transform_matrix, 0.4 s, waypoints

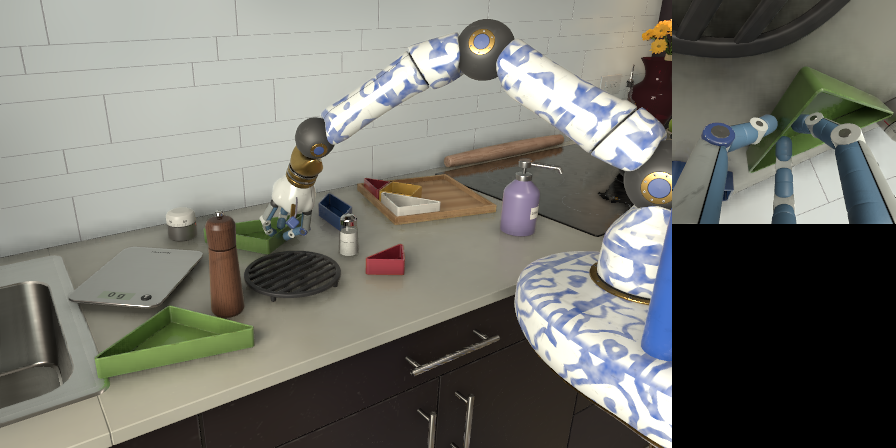R 641 352 33, 48 9 -87, 73 51 45, 17, tips 0 -16 146, 14 9 146, -14 8 147. Base. Camera -367 824 500, 79 -48 -38, -52 -85 -1
matrix: -0.481 0.733 0.481 0.641 0.858 0.507 0.085 0.352 -0.181 0.454 -0.873 0.033; gripper: 0.017; thumb: 0.000 -0.016 0.146; index: 0.014 0.009 0.146; middle: -0.014 0.008 0.147
base: 0.000 0.000 0.000

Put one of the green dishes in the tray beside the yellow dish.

matrix: -0.481 0.733 0.481 0.641 0.858 0.507 0.085 0.352 -0.181 0.453 -0.873 0.033; gripper: 0.005; thumb: 0.000 -0.015 0.147; index: 0.007 0.005 0.147; middle: -0.007 0.004 0.147
